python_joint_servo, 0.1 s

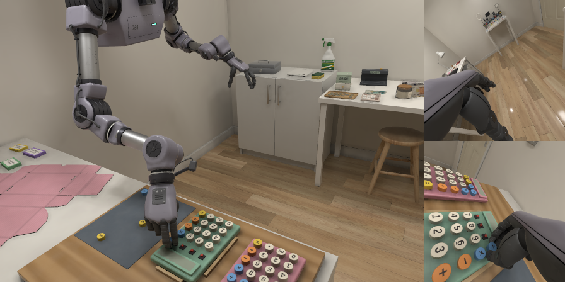R joints 2 22 77 -13 -64 70, 440 -529 57, 0 0 -100, 44 -90 0, 14, tips 15 32 124, 22 62 125, 5 61 125, -12 42 56, -28 40 51. L joints -40 50 136 13 -55 42, 326 366 202, 0 0 -100, -100 0 0, 96, tips 15 12 123, 26 -105 124, 5 -106 125, -16 -106 122, -40 -102 103. Torso joints 692. Base. Camera 800 -1012 588, -39 82 -42, 91 40 -8
right.servo_j([0.033, 0.388, 1.347, -0.221, -1.111, 1.229])
right.gripper.move(0.014)
right.move_thumb(0.015, 0.032, 0.124)
right.move_index(0.022, 0.062, 0.125)
right.move_middle(0.005, 0.061, 0.125)
right.move_ring(-0.012, 0.042, 0.056)
right.move_little(-0.028, 0.040, 0.051)
left.servo_j([-0.690, 0.873, 2.365, 0.219, -0.958, 0.732])
left.gripper.move(0.096)
left.move_thumb(0.015, 0.012, 0.123)
left.move_index(0.026, -0.105, 0.124)
left.move_middle(0.005, -0.106, 0.125)
left.move_ring(-0.016, -0.106, 0.122)
left.move_little(-0.040, -0.102, 0.103)
torso.move(0.692)
base.move(0.000, 0.000, 0.000)

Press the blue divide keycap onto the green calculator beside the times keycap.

right.servo_j([0.033, 0.387, 1.346, -0.221, -1.109, 1.228])
right.gripper.move(0.000)
right.move_thumb(0.016, 0.043, 0.121)
right.move_index(0.021, 0.055, 0.123)
right.move_middle(0.005, 0.056, 0.123)
right.move_little(-0.027, 0.040, 0.051)
left.servo_j([-0.691, 0.875, 2.365, 0.219, -0.957, 0.734])
